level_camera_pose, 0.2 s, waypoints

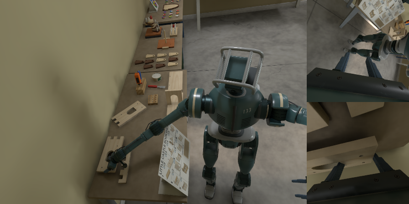R -575 1336 804, -70 71 7, -12 -1 -99, 84. L 475 1037 422, -41 79 46, 3 -50 87, 50. Base. Camera 1386, -12 68 72, 99 17 0
R356834451430571507488499401084 L619759356459579546503450587050 B500500500

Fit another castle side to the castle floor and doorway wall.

R358827447429570508489500401074 L619759356459578546503450587050
